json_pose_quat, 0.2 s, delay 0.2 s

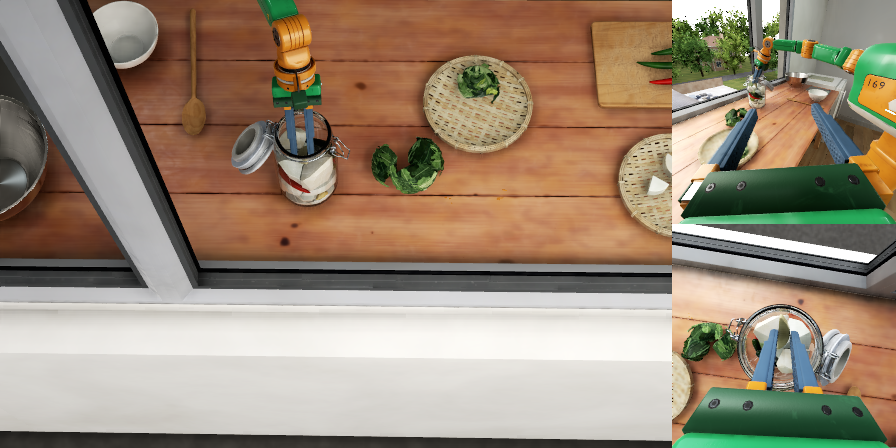R 448 -523 991, 35 -28 -89, -66 -75 -2, 17. L 408 70 1100, -23 -97 -7, -96 22 15, 80. Camera 1081 -1009 2533, -29 26 -92, 69 72 -2
{"right": {"position": [0.448, -0.523, 0.991], "rotation": [0.073, 0.910, -0.345, 0.217], "gripper": 0.017}, "left": {"position": [0.408, 0.070, 1.100], "rotation": [0.566, 0.497, -0.537, 0.381], "gripper": 0.080}}

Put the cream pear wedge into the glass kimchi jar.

{"right": {"position": [0.448, -0.522, 0.991], "rotation": [0.074, 0.909, -0.345, 0.221], "gripper": 0.032}}
